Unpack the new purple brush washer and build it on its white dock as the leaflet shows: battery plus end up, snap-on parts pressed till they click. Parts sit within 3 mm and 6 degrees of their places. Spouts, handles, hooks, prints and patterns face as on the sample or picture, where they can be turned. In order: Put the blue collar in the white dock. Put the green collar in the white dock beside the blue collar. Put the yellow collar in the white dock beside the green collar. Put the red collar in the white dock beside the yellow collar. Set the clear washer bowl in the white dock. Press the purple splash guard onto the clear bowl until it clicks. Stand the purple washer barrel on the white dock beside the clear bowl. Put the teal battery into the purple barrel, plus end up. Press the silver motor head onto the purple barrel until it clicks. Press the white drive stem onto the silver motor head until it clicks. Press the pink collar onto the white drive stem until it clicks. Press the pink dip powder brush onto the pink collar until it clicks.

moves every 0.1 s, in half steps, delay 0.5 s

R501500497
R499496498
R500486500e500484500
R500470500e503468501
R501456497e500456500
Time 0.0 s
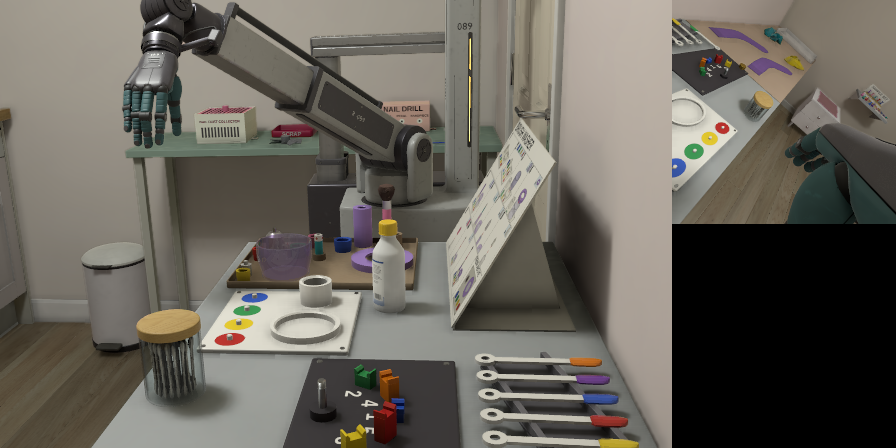C516 R429545559500600500492500400093t515490622i521603619m504605623r487605619l472601598e441507603

R501448497e499450498
R501444497e499446498
R499450498e500450500
R500464500e500462500
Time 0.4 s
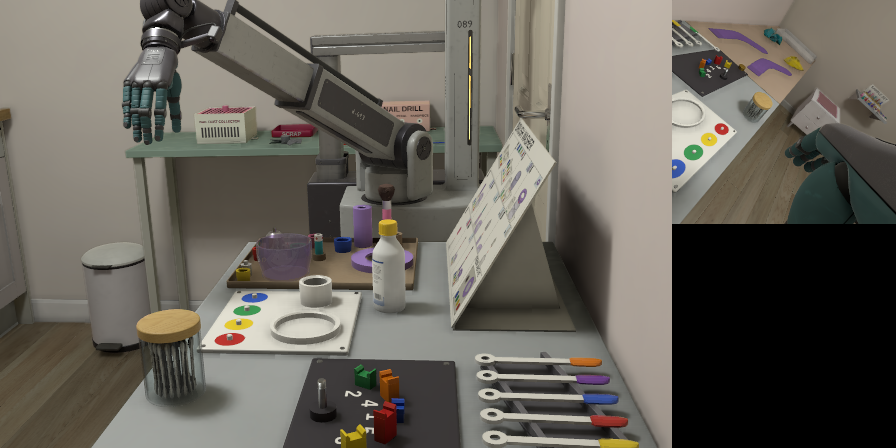C516 R429541559500600500491500400093t515490622i521603619m504605623r487605619l472601598e441504603

R502462499e501462502
R501460497e500460500
R501462497e499460498
R499462498e498460501
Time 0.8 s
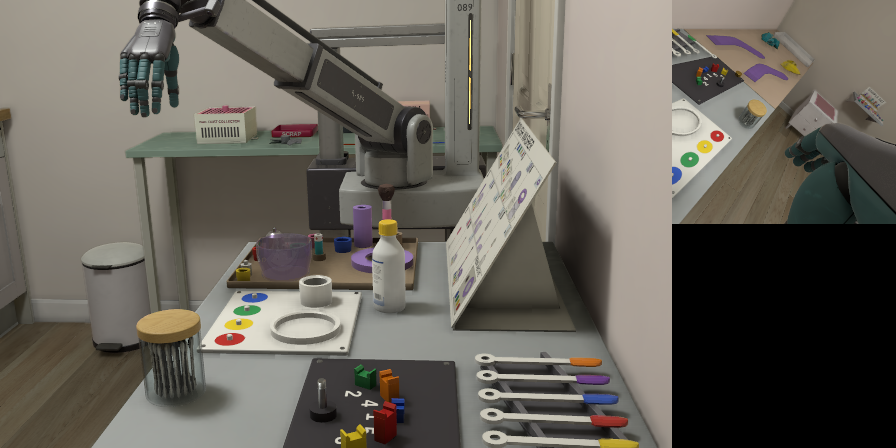C516 R428530559500600500492500400093t515490622i521603619m504605623r487605619l472601598e441493603

R499464498e500462500
R499476498e500474500
hold
hold
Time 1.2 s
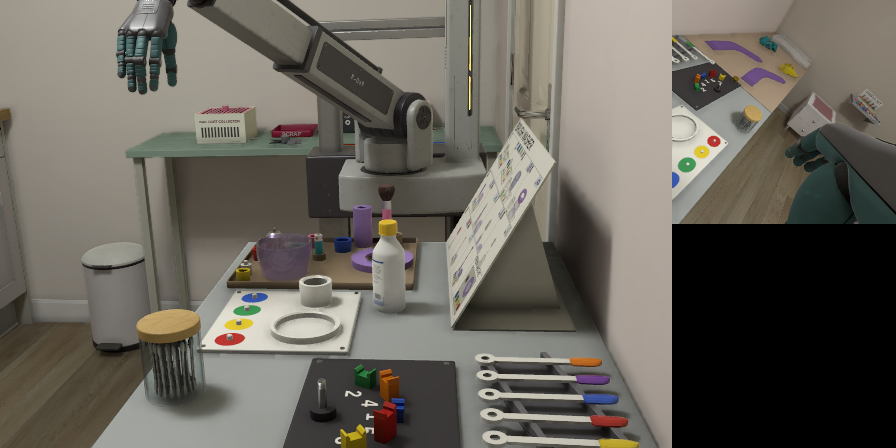C516 R429522559500600500492500400093t515490622i521603619m504605623r487605619l472601598e441485603

R502500499
hold
hold
hold
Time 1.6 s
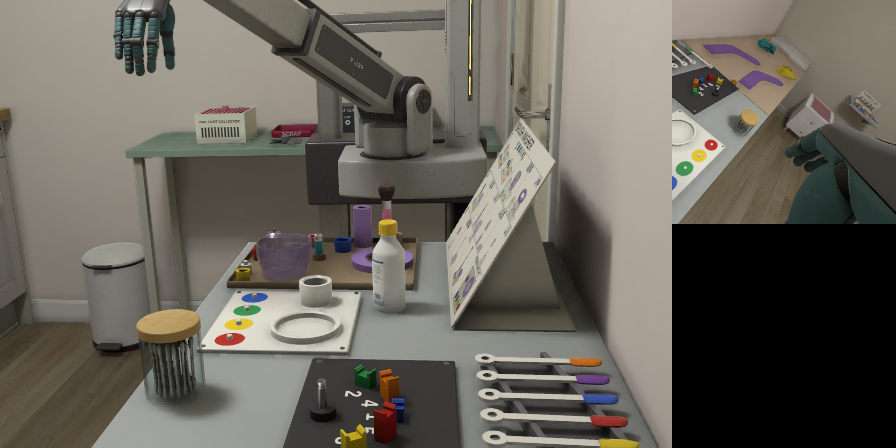C516 R428517559500600500491500400093t515490622i521603619m504605623r487605619l472601598e441479603

B499498502
B497495506
B495492510
B493489513
B491486516
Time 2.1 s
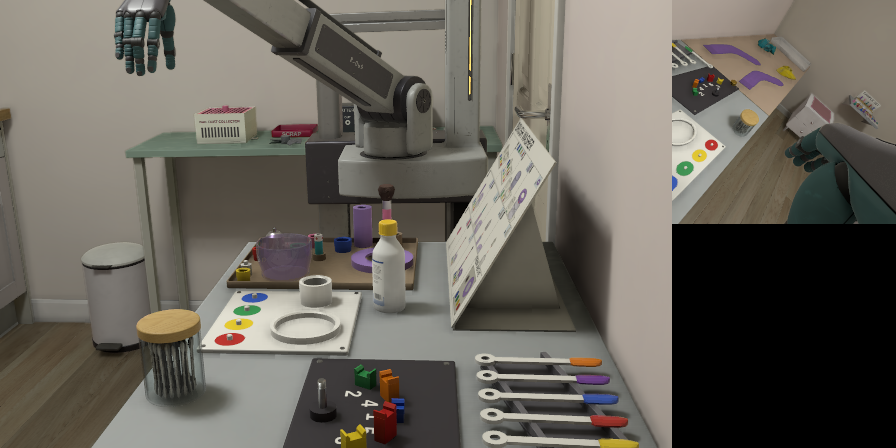C516 R429517559500600500492500400093t515490622i521603619m504605623r487605619l472601598e441479603

B490483520
B488480524
B487477527
B485474531
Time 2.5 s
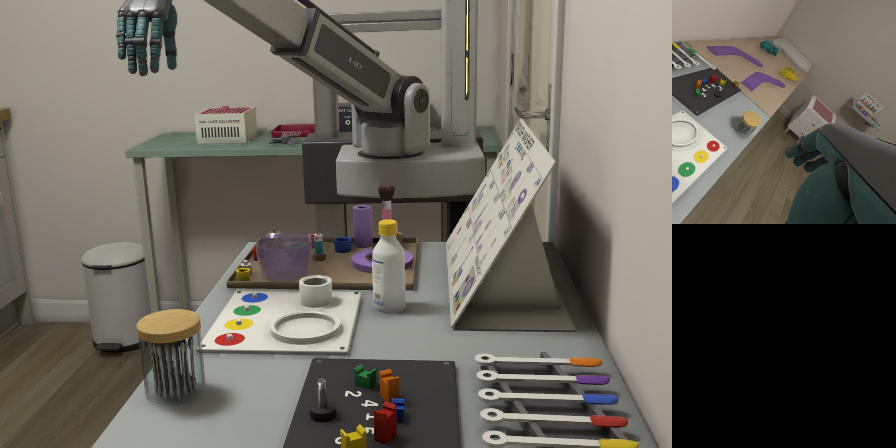C516 R430517558500600500494500400093t515490622i521603619m504605623r487605619l472601598e441479603

B483471534
B482468537
B481466539
B479463543
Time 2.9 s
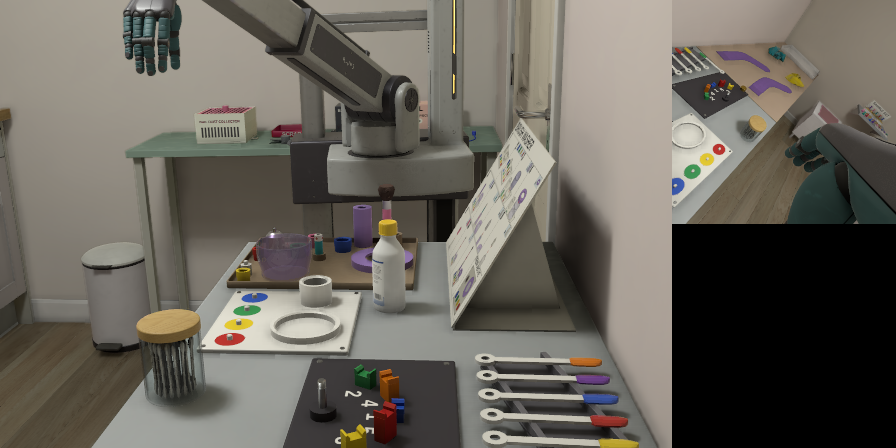C516 R433517557500600500501500400093t515490622i521603619m504605623r487605619l472601598e441479603

B477461546
B477459547
B476456550
B475454553
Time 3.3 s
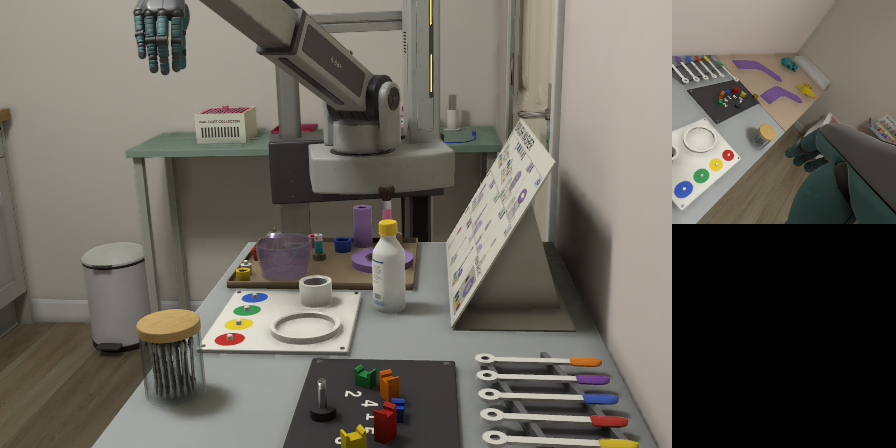C516 R437517556500600500512500401093t515490622i521603619m504605623r487605619l472601598e441479602

B473452556
B473450557
B472449559
B471447561
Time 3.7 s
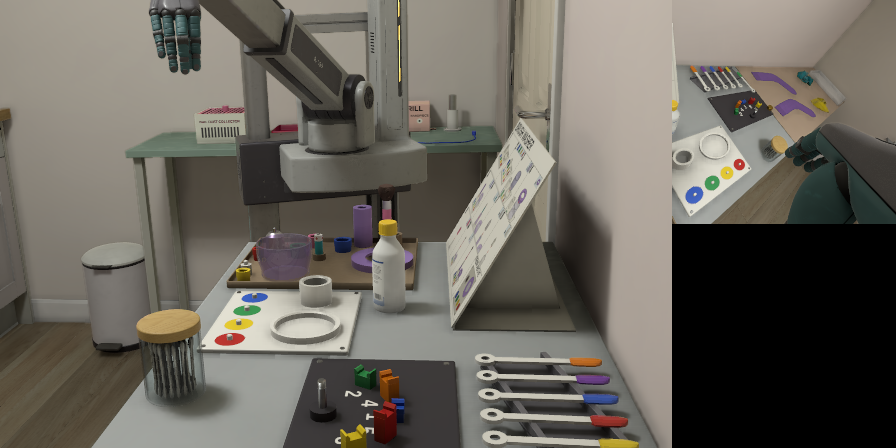C516 R444516556500600500526500403093t515490622i521603619m504605623r487605619l472601598e440479602

B470446563
B471446563
B470445564
B469443565
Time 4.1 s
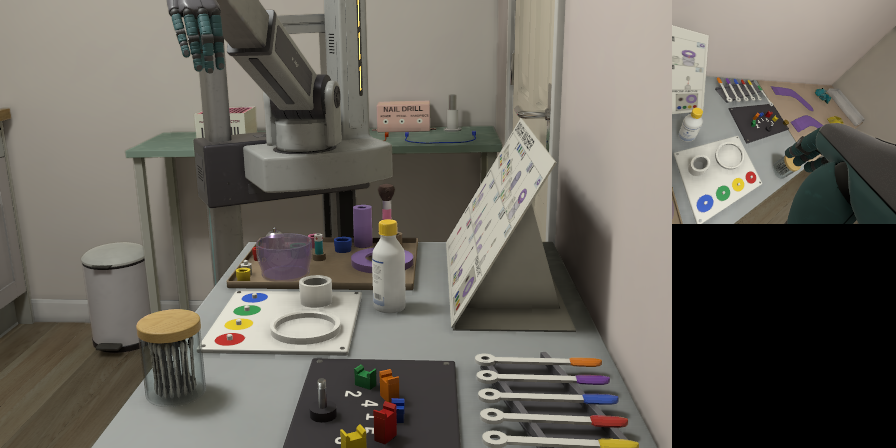C516 R451516556500600500542500409093t515490622i521603619m504605623r487605619l472601598e440479601

B469442566
B469441567
B469442567
B469443566
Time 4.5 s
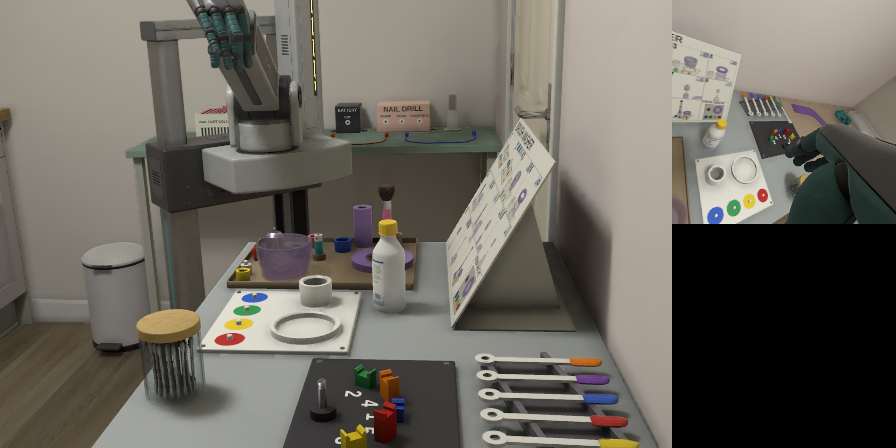C516 R460517558500600500558500419093t515490622i521603619m504605623r487605619l472601598e440479600

B468442567
B469443566
B469442567
B470443565
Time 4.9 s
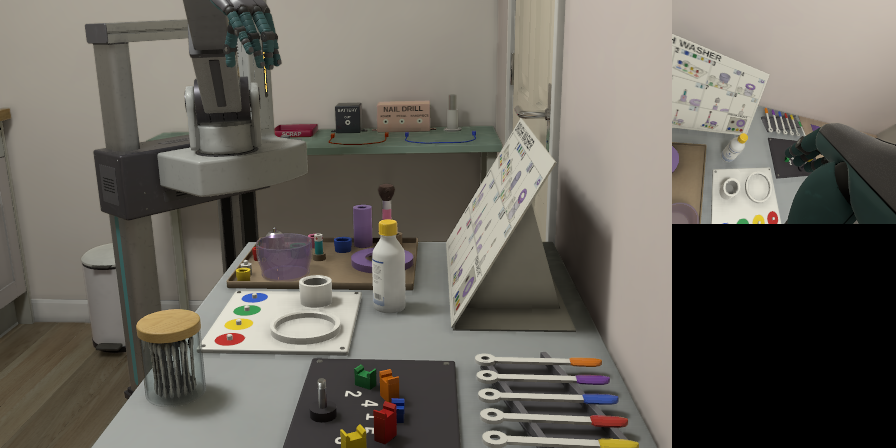C516 R467516561500600500573500432093t515490622i521603619m504605623r487605619l472601598e440479599

B470445563
B471446562
B471447561
B472449559
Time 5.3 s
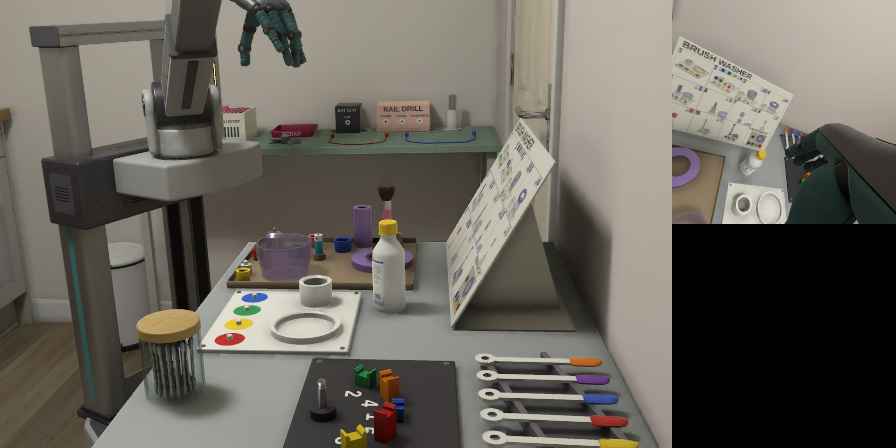C516 R475516567500600500585500448093t515490622i521603619m504605623r487605619l472601598e441479598

B472449559
B473451557
B474453554
B475455552
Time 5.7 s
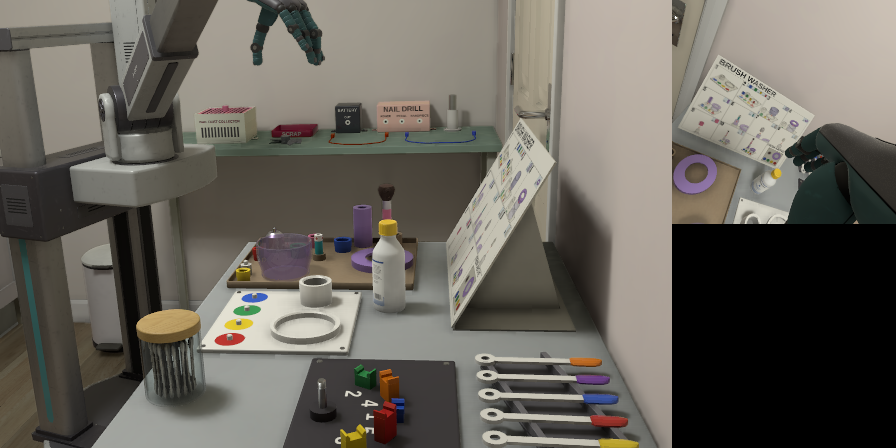C516 R481517572500600500593500465093t515490622i521603619m504605623r487605619l472601598e442479597

B476457550
B477459548
B478461545
B480464542
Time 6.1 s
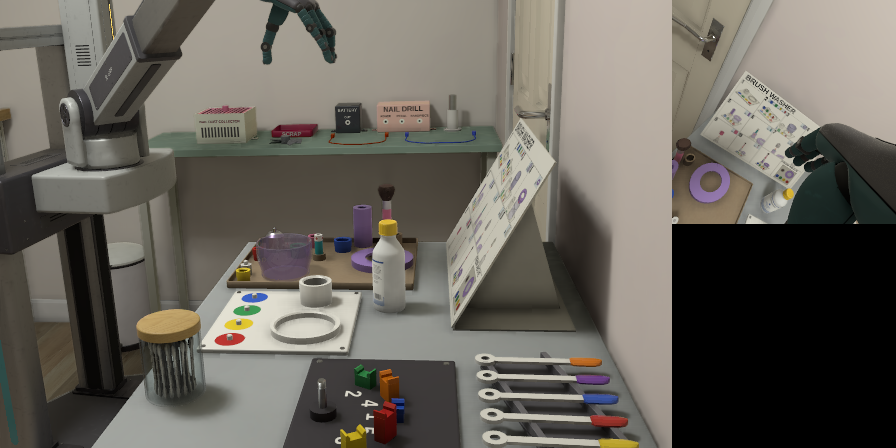C516 R485517579500600500598500481093t515490622i521603619m504605623r487605619l472601598e442479596

B481467538
B482469536
B484472533
B486475530
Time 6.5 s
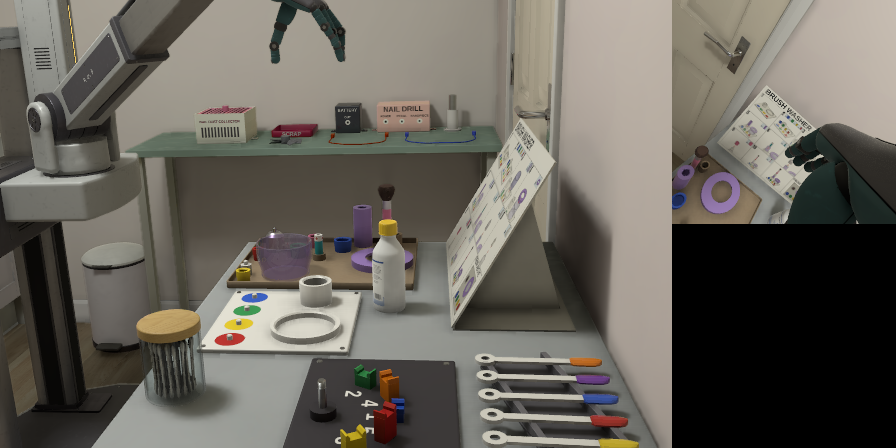C516 R487516585500600500600500495093t515490622i521603619m504605623r487605619l472601598e443479596

B487478526
B489481522
B490484519
B492487516
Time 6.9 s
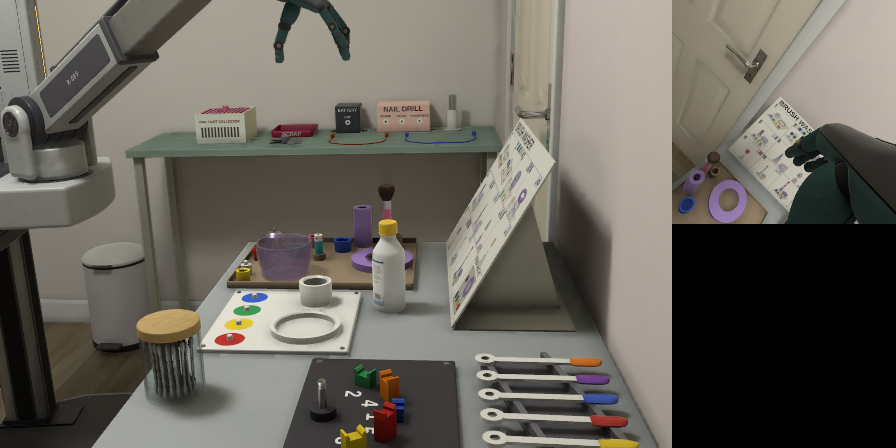C516 R489516589500600500600500506093t515490622i521603619m504605623r487605619l472601598e443479595

B494490512
B496493508
B498496504
hold
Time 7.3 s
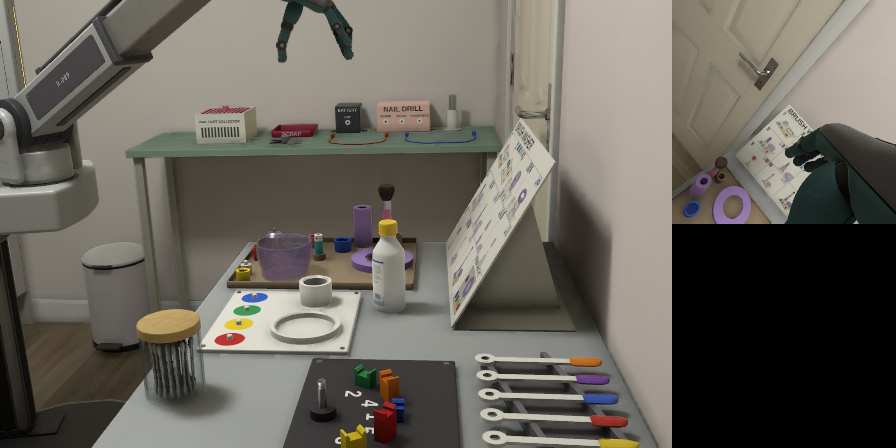C516 R490517592500600500599500513093t515490622i521603619m504605623r487605619l472601598e444479595

hold
hold
hold
hold
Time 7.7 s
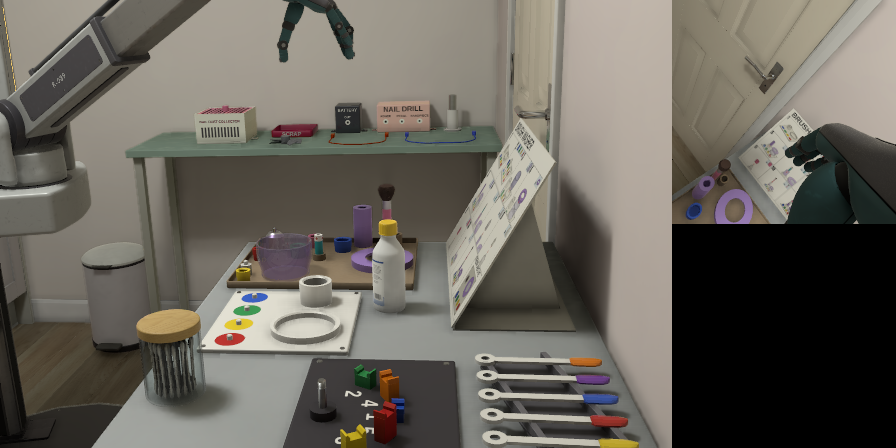C516 R490517594500600500599500516093t515490622i521603619m504605623r487605619l472601598e444479595

Rr500499500
Ri501500500m501500500r500485503l500495503
Ri502500500r500456498l502473507
Ri502500500m502500500r503435474l506447497
Rr504445459l509441476
Rr503471466l507460470
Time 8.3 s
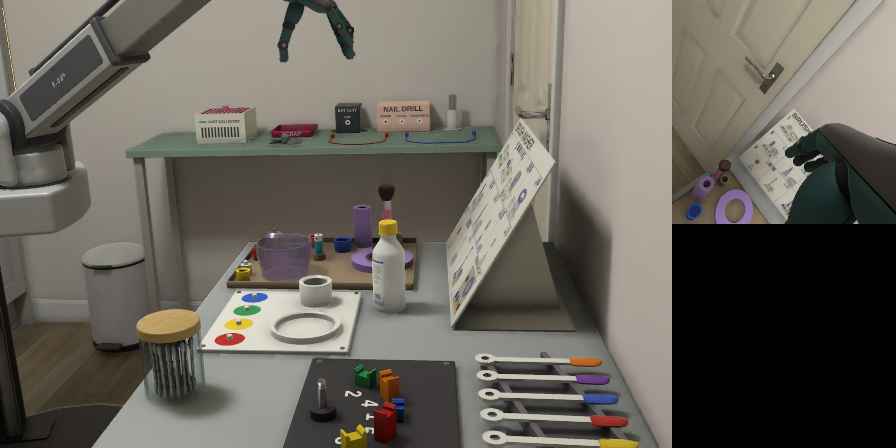C516 R490517594500600500599500516093t515490622i521603619m504605623r487605619l472601598e444479595

Rr502491480l504484477
Rr500498494l502496491
R503502501t500502500i500499500m500499500r500499495l502498493
R504516502500506500500t500505500i500496501m500495500l502498495
